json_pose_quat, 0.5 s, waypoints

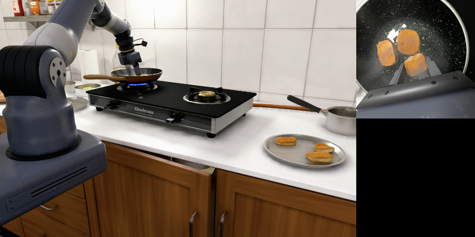R 674 303 1006, 24 -5 -97, -19 -98 0, 53. Base. Camera -238 -602 1242, 76 56 -33, 58 -81 -1
{"arm": {"position": [0.674, 0.303, 1.006], "rotation": [0.013, 0.988, -0.096, 0.122], "gripper": 0.053}, "base": [0.000, 0.000, 0.000]}

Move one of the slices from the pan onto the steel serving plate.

{"arm": {"position": [0.674, 0.280, 1.056], "rotation": [0.012, 0.986, -0.110, 0.125], "gripper": 0.052}}
